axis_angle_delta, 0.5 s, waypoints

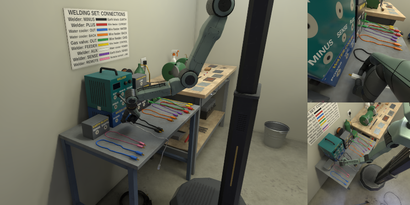R 578 191 842, 44 21 -87, -13 -95 -30, 1, tips 23 41 128, 25 68 130, 8 54 76, -14 52 67. Base. Camera -163 1213 1480, 43 -83 -37, -89 -46 0

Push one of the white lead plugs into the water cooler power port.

position: 2.9 -0.2 -1.1; rotation: -0.81 -0.14 -0.57 0.2; gripper: 0.0; thumb: 0.3 2.1 -1.2; index: 0.5 -2.0 -1.3; middle: 0.0 -0.1 0.0; ring: 0.0 0.0 0.0
base: 0.0 0.0 0.0
